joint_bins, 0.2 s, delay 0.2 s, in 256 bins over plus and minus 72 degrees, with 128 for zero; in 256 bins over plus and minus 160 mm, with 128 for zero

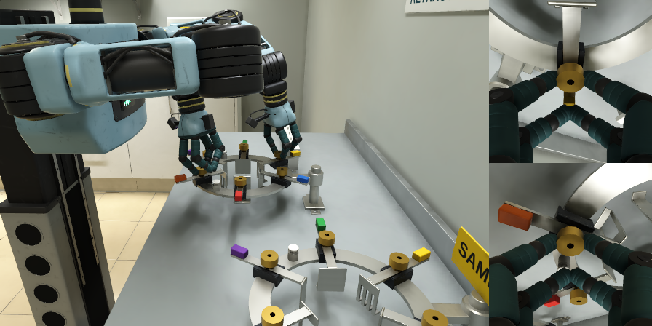R joints 96 7 -98 126 -95 93 -115, 271 6 131, 19 -14 -97, 59 81 0, 19, tips 19 -18 130, 19 18 130, -19 6 126, -19 -6 126. L joints 105 36 -111 112 -97 78 -163, 464 134 130, 21 12 -97, -52 86 0, 18, tips 19 17 129, 19 -17 130, -19 -5 126, -19 4 126. Torso joints 704. Base. Camera 382 -721 452, -3 92 -39, 100 3 0

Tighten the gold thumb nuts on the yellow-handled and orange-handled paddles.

125 127 129 122 136 131 165 7 127 128 129 128 128 128 128 128 129 128 128 129 128 128 128 128 128 128 128 7 128 128 128 128 128 128 128 128 128 128 128 128 128 128 128 128
